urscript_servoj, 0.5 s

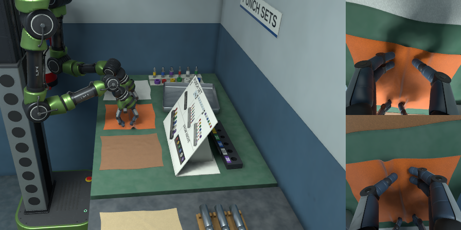R joints -23 -16 120 -16 -67 -156, 404 -112 838, 0 0 -100, -100 0 0, 23, tips 0 -21 147, 12 19 147, -12 19 147. L joints -31 -12 117 -23 -72 -144, 406 71 837, 0 0 -100, 100 7 0, 36, tips 0 27 146, 12 -26 146, -12 -26 147. Torso joints 644. Base. Camera 410 -1600 1798, 13 84 -52, 99 -12 4
servoj([-0.4068, -0.2769, 2.0929, -0.2792, -1.1719, -2.7146]) # right
rq_move(207) # right
set_thumb([0.000, -0.021, 0.147]) # right
set_index([0.012, 0.019, 0.147]) # right
set_middle([-0.012, 0.019, 0.147]) # right
servoj([-0.5482, -0.2122, 2.0358, -0.4047, -1.2494, -2.5134]) # left
rq_move(182) # left
set_thumb([0.000, 0.027, 0.146]) # left
set_index([0.012, -0.026, 0.146]) # left
set_middle([-0.012, -0.026, 0.147]) # left
set_torso([0.644])
set_base([0.000, 0.000, 0.0000])

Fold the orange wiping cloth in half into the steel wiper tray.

servoj([-0.4049, -0.2748, 2.0845, -0.2747, -1.1731, -2.7164]) # right
rq_move(215) # right
set_thumb([0.000, -0.019, 0.145]) # right
set_index([0.012, 0.018, 0.146]) # right
set_middle([-0.012, 0.018, 0.146]) # right
servoj([-0.5477, -0.2114, 2.0293, -0.4026, -1.2477, -2.5135]) # left
rq_move(183) # left
set_thumb([0.000, 0.027, 0.145]) # left
set_index([0.012, -0.026, 0.147]) # left
set_middle([-0.012, -0.024, 0.147]) # left
set_base([0.000, 0.000, -0.0003])
